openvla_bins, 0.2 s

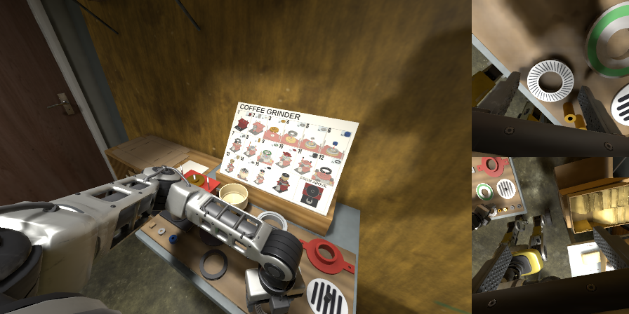R 372 11 0, 0 84 54, 86 27 -43, 110. L 77 341 412, 0 84 54, 99 -7 11, 78. Base. Camera 551, 0 -84 -54

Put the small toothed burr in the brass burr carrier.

128 128 128 128 128 128 255 128 135 132 128 128 128 181 128 128 128
